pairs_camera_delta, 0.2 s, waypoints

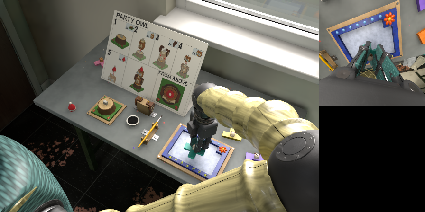R 136 128 1006, 0 65 76, 42 69 -59, 16. Base. Camera 1709, 0 -65 -76

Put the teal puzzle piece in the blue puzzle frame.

position x=+2 y=+10 z=+8 rotation rx=-0.2 ry=+3.7 rz=+3.8 grip=-16 | base forward=+0 left=+0 turn_left=+0.0
